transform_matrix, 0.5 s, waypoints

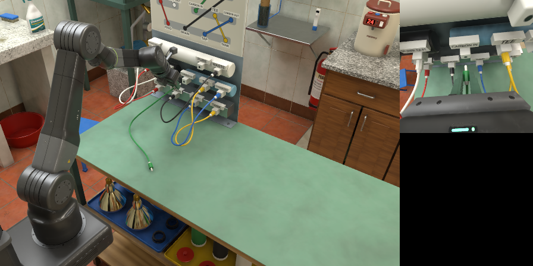R 756 89 176, 59 0 -81, 2 -100 1, 15. Base. Camera -306 -812 979, 65 47 -60, 60 -80 2
matrix: 0.808 0.016 0.589 0.756 0.016 -1.000 0.005 0.089 0.589 0.006 -0.808 0.176; gripper: 0.015
base: 0.000 0.000 0.000

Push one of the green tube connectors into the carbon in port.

matrix: 0.809 0.016 0.588 0.759 0.016 -1.000 0.004 0.087 0.588 0.006 -0.809 0.176; gripper: 0.000
